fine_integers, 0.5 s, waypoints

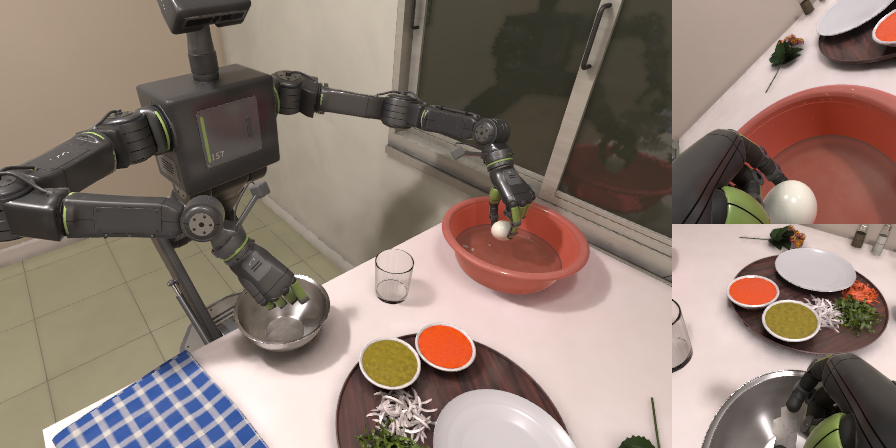R 489 -141 103, -12 46 -88, 99 2 -13, 18, tips 16 24 106, 17 70 108, 6 44 70, -10 41 61, -22 40 55. L 668 340 99, 10 -6 -99, -91 40 -12, 24, tips 15 -21 124, 15 -75 125, 7 -45 63, -10 -43 56, -22 -42 51. Camera 966 -476 665, -59 56 -58, 69 72 -1
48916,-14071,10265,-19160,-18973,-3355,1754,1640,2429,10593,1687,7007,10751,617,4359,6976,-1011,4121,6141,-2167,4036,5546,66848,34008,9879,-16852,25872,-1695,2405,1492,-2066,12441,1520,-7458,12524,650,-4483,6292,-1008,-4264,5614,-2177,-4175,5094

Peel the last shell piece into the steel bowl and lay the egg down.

48414,-16449,5765,-19365,-19371,-3047,258,1733,2674,10564,1707,6720,10674,620,4358,6897,-1016,4120,6145,-2131,4038,5553,68059,34850,8030,-17997,24990,787,923,1587,-3669,12136,1699,-5918,12252,649,-4486,6350,-1030,-4244,5630,-2134,-4177,5084
